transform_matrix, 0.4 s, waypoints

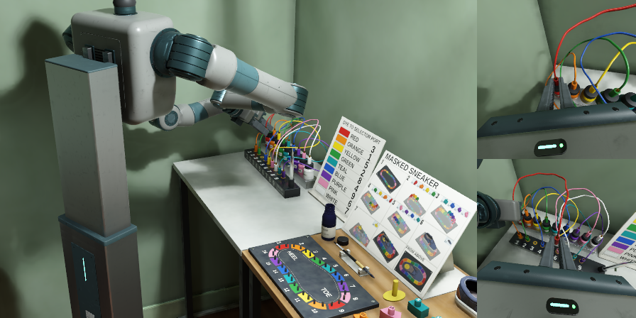R 670 -19 1010, 72 -18 -66, -24 -97 0, 12. L 872 117 937, 74 -10 -66, -13 -99 0, 12. Base. Camera -1036 -1377 1813, 69 61 -39, 66 -75 -1
right matrix: 0.644 -0.245 0.725 0.670 -0.164 -0.970 -0.181 -0.019 0.747 -0.002 -0.665 1.010; gripper: 0.012
left matrix: 0.655 -0.127 0.745 0.872 -0.084 -0.992 -0.096 0.117 0.751 0.000 -0.660 0.937; gripper: 0.012
base: 0.000 0.000 0.000

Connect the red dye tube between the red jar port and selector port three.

right matrix: 0.646 -0.244 0.724 0.672 -0.164 -0.970 -0.181 -0.019 0.746 -0.002 -0.666 1.009; gripper: 0.000
left matrix: 0.669 -0.128 0.732 0.872 -0.085 -0.992 -0.095 0.117 0.739 0.001 -0.674 0.924; gripper: 0.000
